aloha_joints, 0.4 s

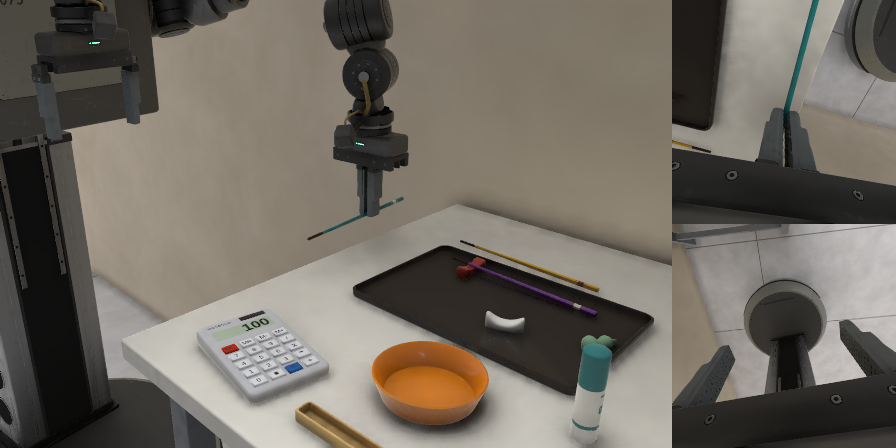R joints 112 8 -76 138 -84 27 -136, 310 -64 225, 0 0 -100, 0 -100 0, 110. L joints 108 25 -125 94 -62 14 65, 563 234 72, 1 0 -100, -100 6 -1, 5. Torso joints 655. Base. Camera 1101 -541 414, -57 73 -37, 79 62 0
[1.886, 0.430, -2.181, 1.641, -1.075, 0.245, 1.131, 0.04, 1.959, 0.135, -1.332, 2.405, -1.460, 0.468, -2.369, 1.00, 0.655, 0.000, 0.000, 0.000]

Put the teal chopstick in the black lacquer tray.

[1.989, 0.431, -2.170, 1.655, -1.124, 0.338, 1.132, 0.00, 1.958, 0.134, -1.334, 2.406, -1.460, 0.465, -2.369, 1.00, 0.656, 0.000, 0.000, 0.000]
